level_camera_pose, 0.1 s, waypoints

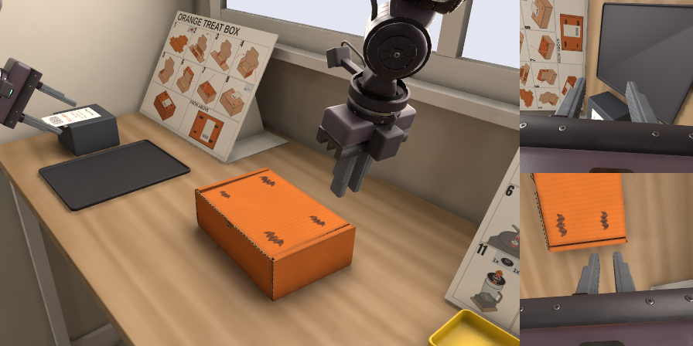R 117 307 550, -13 97 22, 86 0 52, 17. L -379 321 842, 60 63 50, -46 78 -42, 50. Base. Camera 471, 0 47 88, 100 0 0
R529577387487597522586500552017 L405580460560563550454578458050 B500500500

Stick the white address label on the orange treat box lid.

R529577387487596523585499552017 L394582469560562550454578458050
